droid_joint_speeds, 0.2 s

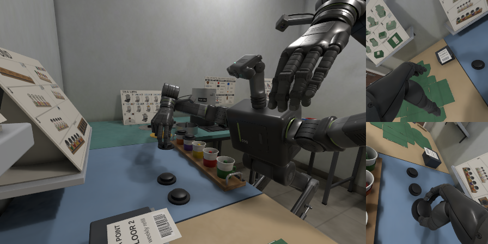R joints 125 51 -81 113 92 -68 21, 540 -126 101, 2 2 -100, 72 70 3, 41, tips 15 18 124, 23 74 125, 6 73 125, -10 40 59, -21 40 54. L joints 153 56 -80 94 94 -103 39, 516 300 303, 0 -1 -100, -100 0 0, 96, tips 15 12 123, 21 -106 124, 4 -106 125, -13 -107 122, -28 -104 102. Torso joints 73. Base. Camera 861 443 327, -56 -80 -21, -82 57 3

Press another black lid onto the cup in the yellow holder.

[0.02, 0.18, 0.32, 0.38, 0.69, -0.10, -0.67, 0.73, 0.000, 0.000, 0.000, 0.000, 0.000, 0.000, 0.000, 0.000, 0.000, 0.000, 0.002, -0.006, -0.001, 0.003, -0.005, 0.01, 0.00, 0.00, -0.01, 0.00, 0.00, 0.00, 0.00, 0.000, 0.000, 0.000, 0.000, 0.000, 0.000, 0.000, 0.000, 0.000, 0.000, 0.000, 0.000, 0.000, 0.000, 0.000, -0.002, 0.000, 0.000, 0.00]
